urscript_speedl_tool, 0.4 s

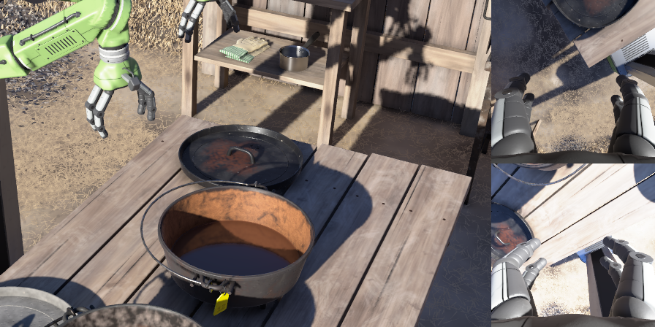R -216 833 1531, 7 100 6, -81 9 -58, 95, tips 18 -57 147, 18 54 147, -18 54 147, -18 -54 147. L -53 839 2068, 4 100 -1, -85 3 -52, 126, tips 18 74 147, 18 -74 147, -18 -74 147, -18 74 147. Camera 1091, 3 52 86, 100 -5 0

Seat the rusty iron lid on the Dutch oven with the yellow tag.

speedl(in_tool([-0.046, -0.187, 0.001, 0.12, -0.11, 1.70]), a=5) # right
rq_move(121) # right
set_thumb([0.000, 0.028, 0.000]) # right
set_index([0.000, -0.038, 0.000]) # right
set_middle([0.000, -0.038, 0.000]) # right
set_ring([0.000, 0.037, 0.000]) # right
speedl(in_tool([0.000, 0.001, 0.001, 0.00, 0.00, 0.00]), a=5) # left
rq_move(0) # left
set_thumb([0.000, 0.000, 0.000]) # left
set_index([0.000, 0.000, 0.000]) # left
set_middle([0.000, 0.000, 0.000]) # left
set_ring([0.000, 0.000, 0.000]) # left
